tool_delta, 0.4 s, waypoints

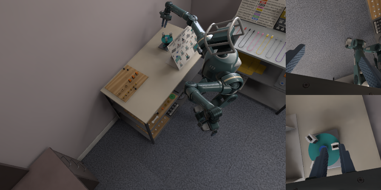R 22 1313 1608, -32 87 -37, -76 0 65, 23. L 253 1170 418, 0 100 0, -21 0 98, 110. Base. Camera 1548, -13 85 50, 99 15 0

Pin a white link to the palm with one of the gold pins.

R553524583499465539500 L500500500 B500500500
